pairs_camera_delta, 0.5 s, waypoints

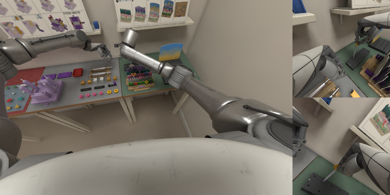R -131 -362 738, -5 26 96, -19 -95 24, 0, tips 17 43 134, 18 56 135, 7 47 79, -11 44 70. L -270 -289 726, 49 60 63, -23 79 -57, 4, tips 16 -36 134, 17 -65 136, 7 -47 80, -11 -44 71. Base. Camera 619, 0 -50 -86

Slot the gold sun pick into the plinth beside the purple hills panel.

R: position x=+0 y=-5 z=-9 rotation rx=+0.1 ry=+0.1 rz=+0.1 grip=+1 thumb thumb_x=+6 thumb_y=+41 thumb_z=-24 index index_x=+9 index_y=-40 index_z=-28 middle middle_x=+0 middle_y=+0 middle_z=-7 ring ring_x=+0 ring_y=+0 ring_z=-5 | L: position x=+0 y=+0 z=+0 grip=+1 thumb thumb_x=+0 thumb_y=+0 thumb_z=+0 index index_x=+0 index_y=-1 index_z=+0 middle middle_x=+0 middle_y=+1 middle_z=-1 ring ring_x=+0 ring_y=+0 ring_z=+0 | base forward=+0 left=+0 turn_left=+0.0
